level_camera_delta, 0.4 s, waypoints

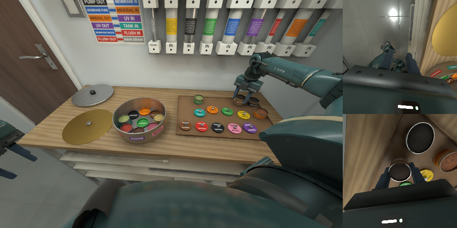R 385 387 519, 0 100 0, 62 0 -78, 51. L -393 303 119, 1 100 0, 32 0 95, 36. Base. Head -26 44. Camera 1252, 0 70 72, 100 0 0

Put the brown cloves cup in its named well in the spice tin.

R471427494500501501491 L500499499 B499500500
